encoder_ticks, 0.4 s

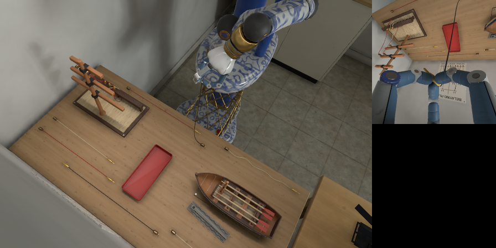R joints 83 -49 66 99 29 72 -58, 472 88 447, 40 -38 -83, 73 69 4, 6, tips 0 -11 131, 10 5 131, -10 5 131. Torso joints 590. Base. Camera 964 316 1152, -42 -22 -88, -55 83 6
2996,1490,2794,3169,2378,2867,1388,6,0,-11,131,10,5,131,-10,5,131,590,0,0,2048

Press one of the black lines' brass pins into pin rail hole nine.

2977,1538,2711,3257,2347,2807,1286,0,0,-12,132,3,4,127,-3,4,127,590,0,0,2048
